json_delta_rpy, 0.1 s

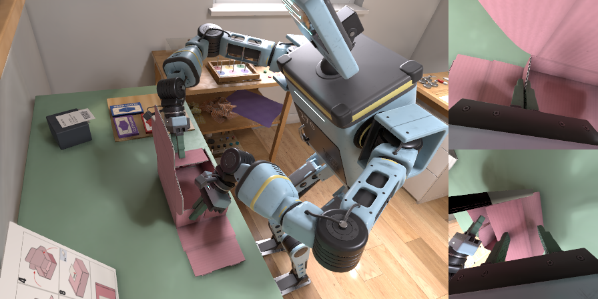R 558 -96 81, 2 55 -84, 4 -84 -55, 58. L 573 127 43, 56 2 -83, 4 -100 0, 2. Base. Camera 750 637 760, -33 -68 -65, -93 35 10

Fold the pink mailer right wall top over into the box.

{"right": {"position": {"x": -0.1, "y": 1.6, "z": -6.3}, "rotation": {"roll": -6.3, "pitch": -3.5, "yaw": -0.9}, "grip": 0.47}, "left": {"grip": 0.00}}
